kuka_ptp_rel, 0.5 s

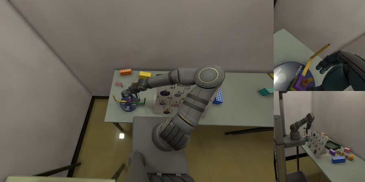R joints 41 52 73 132 -66 17 -1, 333 241 112, -1 1 -100, 21 98 0, 42, tips 12 12 104, 18 67 105, 4 67 105. Torso joints 576. Base. Camera 7 160 752, 52 1 -86, 2 -100 0

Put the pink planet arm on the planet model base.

PTP_REL {A1 -15.15, A2 -17.37, A3 -11.38, A4 -5.38, A5 5.83, A6 -7.29, A7 26.16}
GRIP(43.0)
